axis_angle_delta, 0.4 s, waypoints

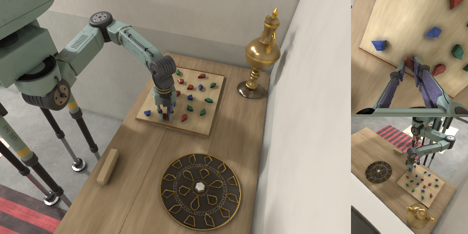R 545 233 41, 0 1 -100, 76 64 0, 21. Base. Camera 862 -341 794, -28 59 -76, 90 43 0

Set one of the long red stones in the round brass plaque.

position: 1.0 -1.1 2.7; rotation: -0.05 0.08 1.00 5.1; gripper: 0.0
base: 0.0 0.0 0.0
